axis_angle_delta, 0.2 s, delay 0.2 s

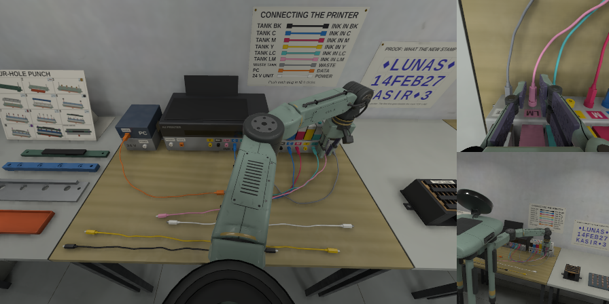R 764 -391 44, 0 0 -100, -1 100 0, 22. Base. Head 0 45. Camera 237 0 570, 71 0 -71, 0 -100 0

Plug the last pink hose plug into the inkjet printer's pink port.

position: -1.3 1.5 3.1; rotation: 0.03 0.05 1.00 0.5; gripper: 5.0
